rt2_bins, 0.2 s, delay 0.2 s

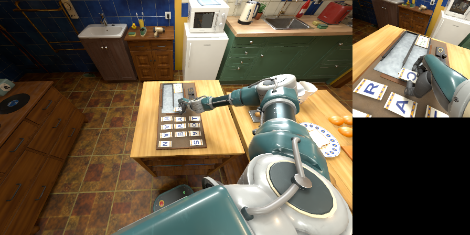R 584 -241 29, 16 42 -89, 94 -33 1, 18, tips 16 23 107, 17 69 107, 7 44 65, -10 42 58, -21 41 52. Base. Head -22 56. Camera 120 -32 684, 52 -21 -83, -38 -93 0

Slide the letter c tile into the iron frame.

0 128 128 123 129 128 127 246 128 128 128 128 128 128 128 128 128 128 128 128 128 128 128 128 128 128 128 128
